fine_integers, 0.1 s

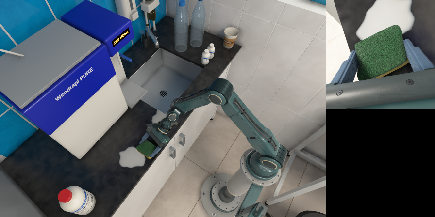R 478 241 919, 20 74 -64, 97 -26 0, 78. Camera 148 461 1905, 35 -39 -85, -80 -60 -6
47784,24141,91893,-19484,-15015,-9073,7785

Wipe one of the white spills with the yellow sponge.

47814,28123,91793,-19493,-14986,-9055,7600
